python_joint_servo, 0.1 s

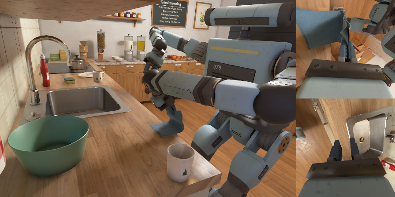R joints 128 66 -124 141 -107 54 -9, 452 -249 189, 52 29 -80, 85 -9 52, 26. L joints 85 23 -92 96 120 -96 -15, 479 49 89, -58 -1 -81, -81 -1 58, 3. Torso joints 281. Camera 898 666 396, -42 -85 -33, -90 43 4
right.servo_j([2.238, 1.149, -2.158, 2.455, -1.875, 0.942, -0.151])
right.gripper.move(0.026)
left.servo_j([1.491, 0.394, -1.607, 1.667, 2.087, -1.680, -0.265])
left.gripper.move(0.003)
torso.move(0.281)

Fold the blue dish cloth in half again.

right.servo_j([2.238, 1.148, -2.159, 2.454, -1.875, 0.941, -0.151])
left.servo_j([1.482, 0.386, -1.607, 1.637, 2.094, -1.692, -0.284])
left.gripper.move(0.000)
